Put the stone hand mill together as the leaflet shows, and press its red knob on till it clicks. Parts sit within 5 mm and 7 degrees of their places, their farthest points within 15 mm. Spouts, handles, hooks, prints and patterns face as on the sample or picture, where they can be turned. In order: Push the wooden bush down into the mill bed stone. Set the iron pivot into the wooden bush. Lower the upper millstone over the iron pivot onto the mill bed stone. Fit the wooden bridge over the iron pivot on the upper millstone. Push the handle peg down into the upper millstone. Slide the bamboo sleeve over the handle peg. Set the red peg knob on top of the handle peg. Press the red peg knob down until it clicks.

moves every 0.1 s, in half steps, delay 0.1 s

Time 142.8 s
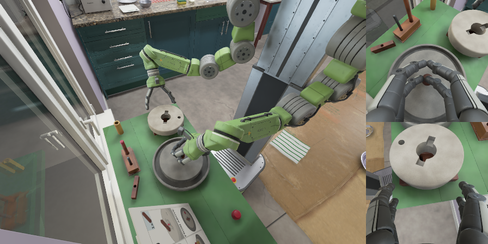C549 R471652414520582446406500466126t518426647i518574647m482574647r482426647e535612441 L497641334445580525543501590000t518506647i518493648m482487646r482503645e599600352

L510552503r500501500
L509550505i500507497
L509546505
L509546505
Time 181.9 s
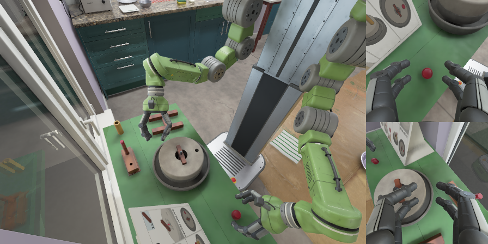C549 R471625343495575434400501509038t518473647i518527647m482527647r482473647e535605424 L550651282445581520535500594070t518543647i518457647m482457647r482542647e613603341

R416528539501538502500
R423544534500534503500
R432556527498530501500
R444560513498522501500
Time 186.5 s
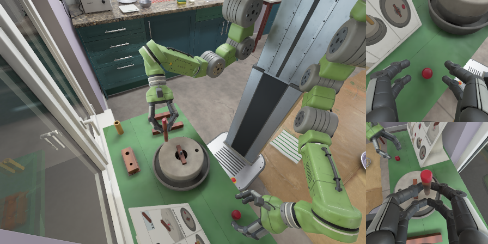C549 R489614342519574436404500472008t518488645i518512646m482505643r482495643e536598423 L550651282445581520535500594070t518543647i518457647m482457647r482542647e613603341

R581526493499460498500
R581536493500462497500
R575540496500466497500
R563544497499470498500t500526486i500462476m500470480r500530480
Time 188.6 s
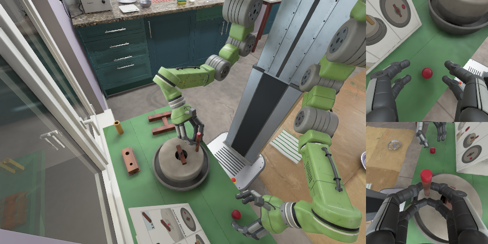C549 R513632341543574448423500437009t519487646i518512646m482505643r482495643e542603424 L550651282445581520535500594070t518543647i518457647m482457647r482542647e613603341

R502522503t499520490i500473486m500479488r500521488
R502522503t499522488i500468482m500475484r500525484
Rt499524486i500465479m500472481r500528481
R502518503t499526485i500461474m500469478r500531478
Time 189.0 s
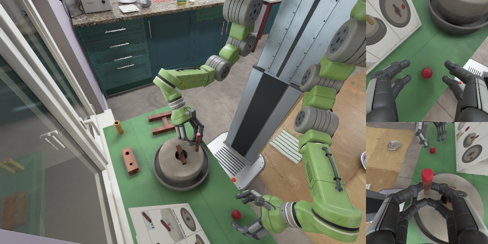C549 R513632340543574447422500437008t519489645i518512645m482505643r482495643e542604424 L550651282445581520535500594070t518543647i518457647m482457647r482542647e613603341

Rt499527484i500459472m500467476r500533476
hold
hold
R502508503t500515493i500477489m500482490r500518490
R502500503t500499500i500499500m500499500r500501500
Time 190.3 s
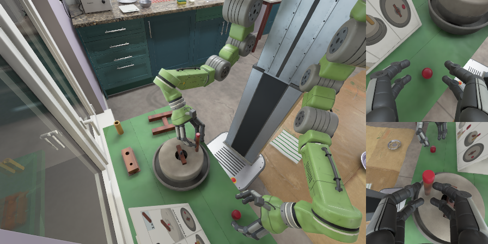C549 R513632341543574449423501437024t519480646i518520646m482516645r482484645e542603424 L550651282445581520535500594070t518543647i518457647m482457647r482542647e613603341

Rm500504501r500497501
Rt500499501
hold
Rr500499500
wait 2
R500488503
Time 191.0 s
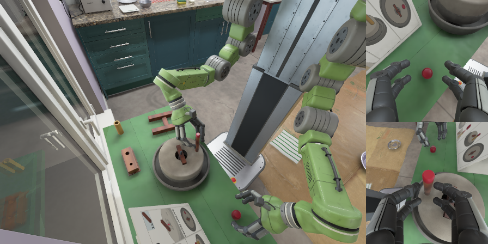C549 R513632341543574449423501437027t518479647i518521647m482521646r482479647e542603424 L550651282445581520535500594070t518543647i518457647m482457647r482542647e613603341

R500476503
R498460501
R497446502498500501500
R497440502
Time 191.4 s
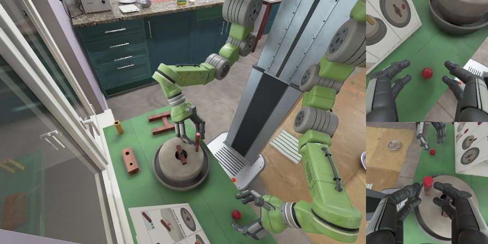C549 R513626341542575449423501437027t518479647i518521647m482521647r482479647e541601424 L550651282445581520535500594070t518543647i518457647m482457647r482542647e613603341

R497442502
R498454501e491482492
R498470501e492494493
R500484500e494504495 Le499500498
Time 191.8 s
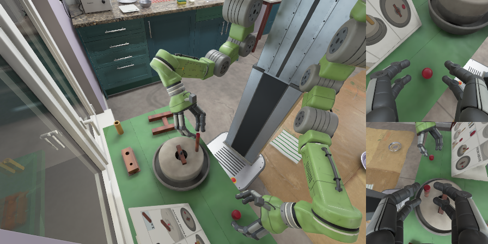C549 R512615341542575448422500437026t518479647i518521647m482521647r482479647e539596422 L550651282445581520535500594070t518543647i518457647m482457647r482542647e613603341

Re496504495
R501498502
hold
hold
R501502504t500506500i500494500m500495500r500505500
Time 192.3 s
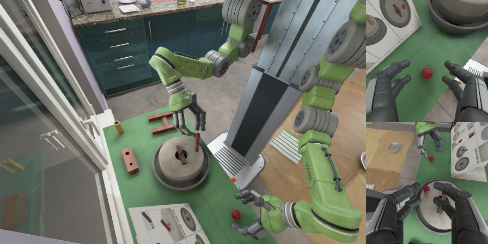C549 R512614341542574448423500437026t518479647i518521647m482521647r482479647e539596421 L550651282445581520535500594070t518543647i518457647m482457647r482542647e613603341

hold
R501502504t500506500i500494500m500495500r500505500
Rt500506500i500494500m500495500r500505500
R501500502500502500500t500506500i500494500m500495500r500505500
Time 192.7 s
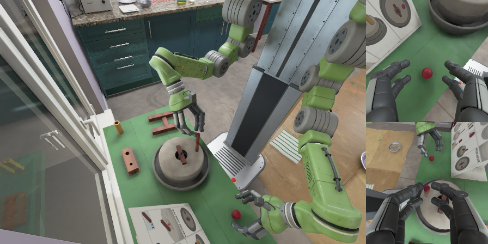C549 R512615341542574448423500437014t518486647i518515647m482516647r482484647e539597422 L550651282445581520535500594070t518543647i518457647m482457647r482542647e613603341

Rt500506500i500494500m500495500r500505500
Rt500506500i500494500m500495500r500505500
Rt500505500i500494500m500495500r500505500
Rm500495500r500505500
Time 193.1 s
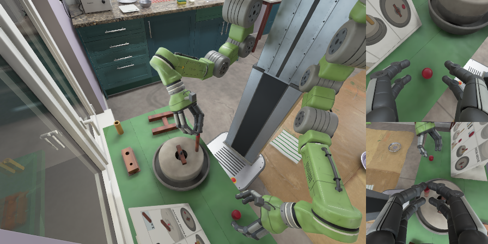C549 R512615341542574448422500437000t518493647i518508647m482510647r482490647e539597422 L550651282445581520535500594070t518543647i518457647m482457647r482542647e613603341

Ri500496499m500495500r500505500
Rt500506498i500492497m500495498r500505498
Rt500505498
R500504503i500493497
R501510502
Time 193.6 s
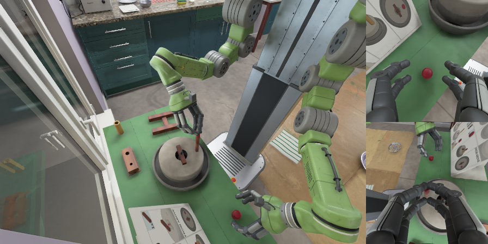C549 R512615341542574448422500437000t518495647i518507648m482506646r482494646e539597422 L550651282445581520535500594070t518543647i518457647m482457647r482542647e613603341

R502516503i500492497m500496498r500504498
R504522505t500506497m500495498r500505498
R504530505t500517491i500476487m500480489r500520489
R506540505t500527484i500462474m500466477r500534477
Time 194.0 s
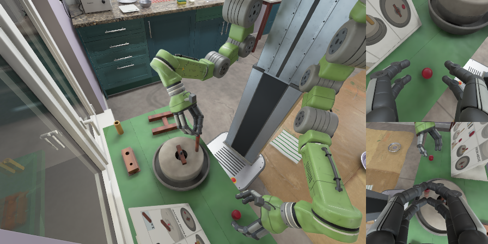C549 R512617341542574447422499437000t519495647i518507648m482506646r482494646e540598422 L550651282445581520535500594070t518543647i518457647m482457647r482542647e613603341

R506550505t499532478i500455464m500460468r500540468
R504556505i500456466m500461469r500539469
R504554505
R504548505r500539470
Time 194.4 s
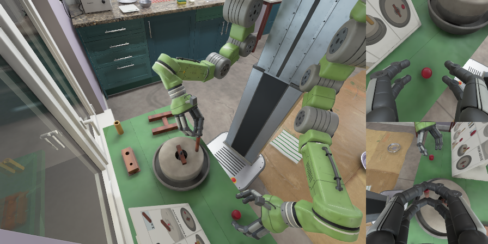C549 R513621341542573446422498437000t520496646i518506646m482505645r482495645e541600423 L550650282445581520535500594070t518543647i518457647m482457647r482542647e613603341

hold
Ri500457467
R502528503
R502522503
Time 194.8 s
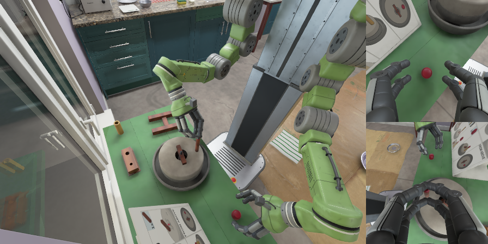C549 R513622341542572445422498438000t520497646i518506646m482505645r482495645e541601424 L550650282445581520535500594070t518543647i518457647m482457647r482542647e613603341

R502516503
R502510503
hold
R502510503
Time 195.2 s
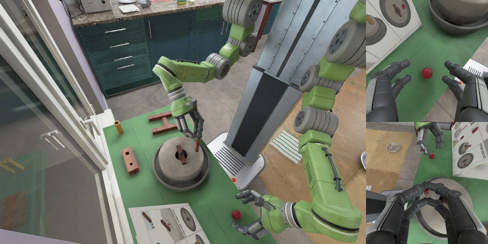C549 R513622341542573446422499438000t520497646i518506646m482505645r482495645e541601424 L550651282445581520535500594070t518543647i518457647m482457647r482542647e613603341

hold
hold
R502498503t499525483i500462473m500466475r500534475
R498486504t499502495i500488491m500491492r500509492
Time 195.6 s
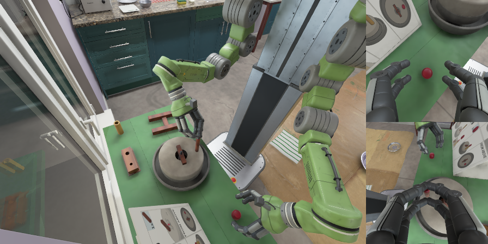C549 R513622341542574447422500438000t520497646i518506646m482505645r482495645e541601424 L550651282445581520535500594070t518543647i518457647m482457647r482542647e613603341

R480472510501508502500t499473500i500522500m500524501r500476501
R460464520500518500500t499467501i500536501m500536502r500464502e490490503 Le500498500
R439474532502528499500t500469502e486498508 Le500496500
R422488537502534499500
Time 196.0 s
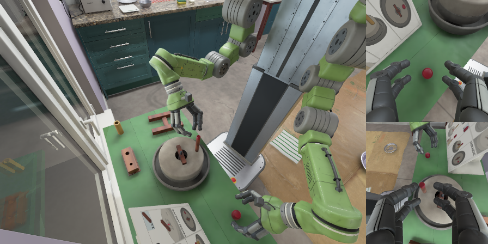C549 R507617344537574444417500445044t518469647i518528647m482529647r482471647e540599424 L550651282445581520535500594070t518543647i518457647m482457647r482542647e613603341

R415498540501536502500
R414500539501538502500
R414500539501538502500
R415500540501538502500
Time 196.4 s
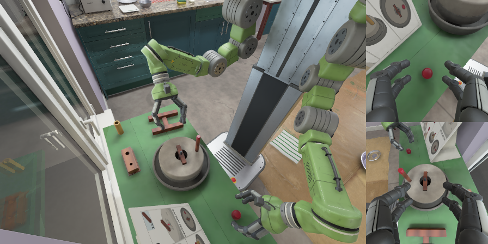C549 R489616352521575437405501469066t519459647i518541647m482541647r482459647e537599426 L550651282445581520535500594070t518543647i518457647m482457647r482542647e613603341

R416500539503538500500
R416502539503538500500
R415504537501540502500
R415506537501540502500
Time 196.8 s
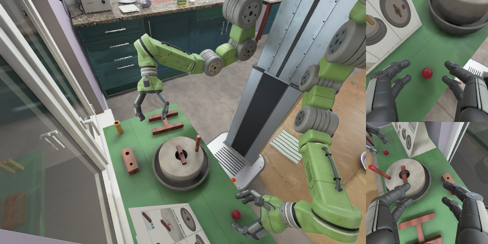C549 R467617360501576435400502500066t519459647i518541647m482541647r482459647e532599428 L550651282445581520535500594070t518543647i518457647m482457647r482542647e613603341

R415510537501538502500
R415514537501538502500
R415522537501538502500
R415532537502540503500
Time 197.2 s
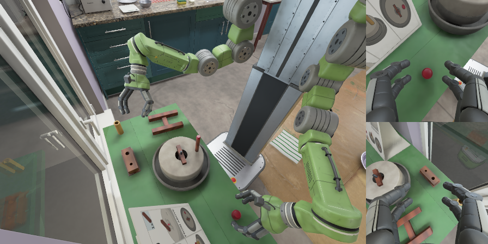C549 R451619367486576437403502524066t519459647i518541647m482541647r482459647e528600429 L550651282445581520535500594070t518543647i518457647m482457647r482542647e613603341

R418544535502538503500
R423556531501536502500
R429558526501532502500
R440556521501528502500
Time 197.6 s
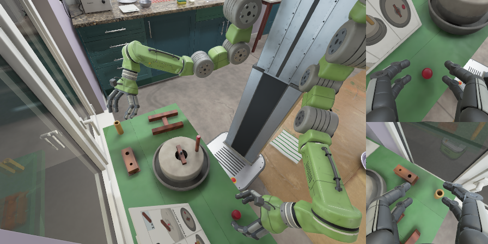C549 R431631375469577445414501550066t519459647i518541647m482541647r482459647e523603430 L550651282445581520535500594070t518543647i518457647m482457647r482542647e613603341

R460542510501518502500
R482528499501508502500
R494512495
hold
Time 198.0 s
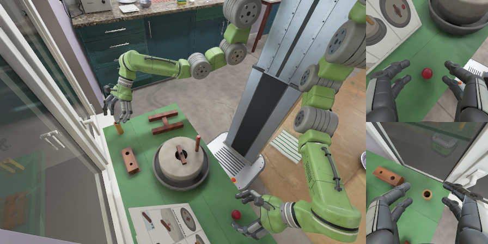C549 R425638376464577448418501557066t519459647i518541647m482541647r482459647e520604429 L550651282445581520535500594070t518543647i518457647m482457647r482542647e613603341

R502500499
hold
hold
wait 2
R503498500
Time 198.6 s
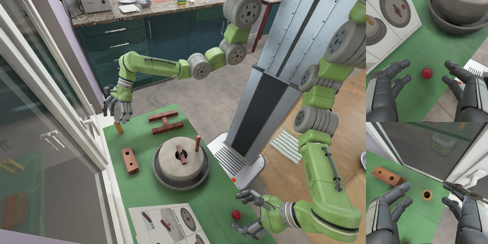C549 R425638376464577448418500557066t519459647i518541647m482541647r482459647e520604429 L550651282445581520535500594070t518543647i518457647m482457647r482542647e613603341

hold
R503498500
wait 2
R499504496t500506500i500494500m500494500r500506500
R497512492t500511500i500489500m500489500r500511500
R494522489t500512500i500488500m500488500r500512500
R490530487t500512500i500488500m500488500r500512500
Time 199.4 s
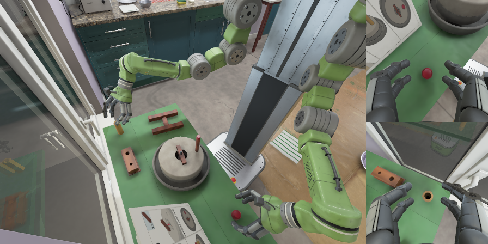C549 R424640375464577448418500557051t519467647i518534647m482534647r482466647e520604428 L550651282445581520535500594070t518543647i518457647m482457647r482542647e613603341

R493526490t500512500i500487500m500487500r500513500
R499518496t500505498i500493498m500493498r500507498
R502508499t500516494i500478492m500478492r500522492
Rt500501500i500498500m500498500r500502500
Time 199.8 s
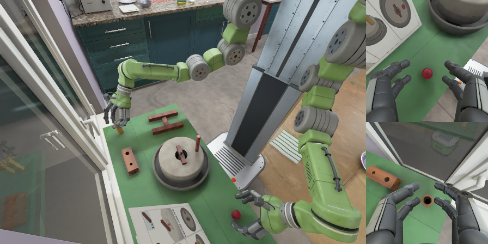C549 R423644373464577448418500557028t519478646i518522647m482522647r482478647e519605427 L550651282445581520535500594070t518543647i518457647m482457647r482542647e613603341

Rt500510497i500486495m500483494r500517494
Rt500517492i500477488m500468484r500532484
Rt500520490i500473484m500465481r500535481
Rt500489505i500515506m500500501r500499501
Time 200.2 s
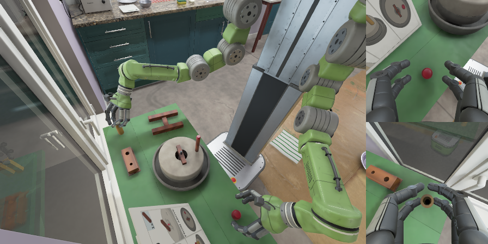C549 R423645373464577448418500557000t519493641i518503639m482519645r482482645e519605427 L550651282445581520535500594070t518543647i518457647m482457647r482542647e613603341

Rm500501502r500499502
Ri500515507
hold
Ri500502501m500498500
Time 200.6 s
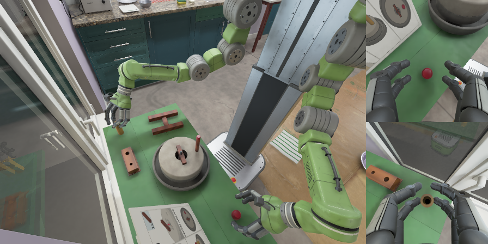C549 R423645373464577448418500557019t519482646i518517646m482521647r482479647e519605427 L550651282445581520535500594070t518543647i518457647m482457647r482542647e613603341

Rr500502500
hold
Rm500498499r500503499
Rm500497499
hold
Rr500503499
R501496502
R501484502m500496499
R503468500
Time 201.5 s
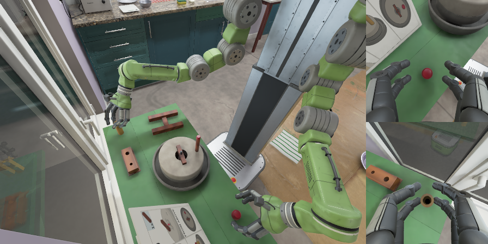C549 R423645373464577448418500557022t519481647i518519647m482520647r482480647e519605427 L550651282445581520535500594070t518543647i518457647m482457647r482542647e613603341

R516444495500494500500r500504499
R530422490500488500500
R542406486500484500500
R548398483500482500500m500495498
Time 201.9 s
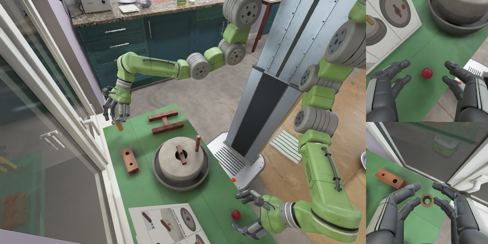C549 R427632371466577446415500553022t519481647i518519647m482520647r482480647e520601427 L550651282445581520535500594070t518543647i518457647m482457647r482542647e613603341

R549394482500480500500r500504498
R553396480499478498500
R559402478499476498500r500505498
R566410474502472499500
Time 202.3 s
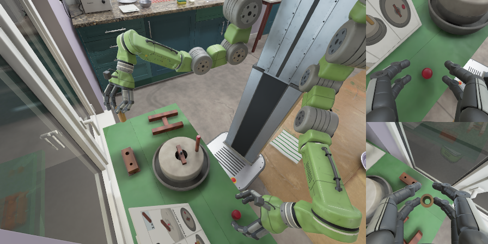C549 R436613368473577442409500542022t519481647i518519647m482520647r482480647e520595426 L550651282445581520535500594070t518543647i518457647m482457647r482542647e613603341

R576420472502468499500
R587430469499466498500m500495499r500506499
R594446465499462498500
R598464463500460497500
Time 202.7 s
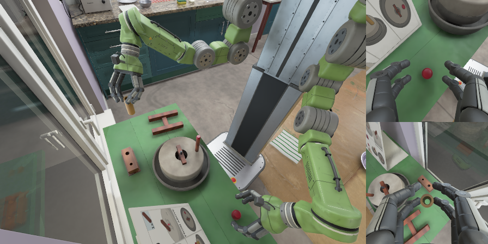C549 R454594360488577438402499519022t519481647i518519647m482520647r482480647e524585425 L550651282445581520535500594070t518543647i518457647m482457647r482542647e613603341

R601480460500458497500
R601490460499458498500
R601498460499458498500m500494498r500506498
R601502460502458499500
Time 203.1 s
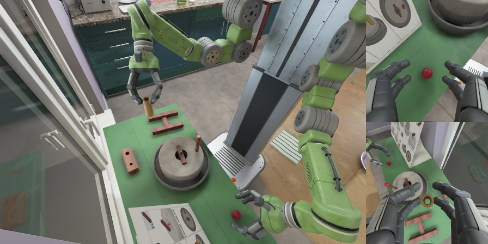C549 R475591352506577437401499489022t519481647i518519647m482520647r482480647e529584423 L550651282445581520535500594070t518543647i518457647m482457647r482542647e613603341

R599504462502458499500
R601506460499458498500
R601510460499458498500m500493498
R599516462500460497500
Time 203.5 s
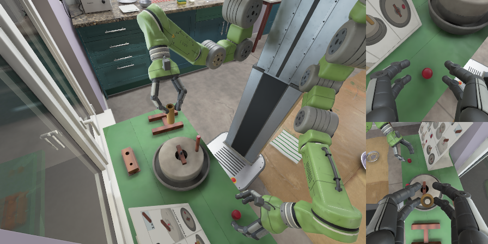C549 R497592343524578442408499461022t519481647i518519647m482520647r482480647e533586419 L550651282445581520535500594070t518543647i518457647m482457647r482542647e613603341

R593518464500462497500
R581520468499466498500
R554522481500478500500r500507498
R527522492500488500500
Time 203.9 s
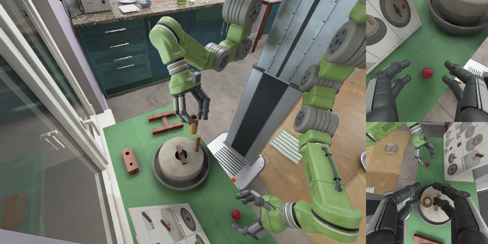C549 R514596337538578449420500440022t519481647i518519647m482520647r482480647e536586416 L550651282445581520535500594070t518543647i518457647m482457647r482542647e613603341

R510514500
hold
Rm500492498
R501498502
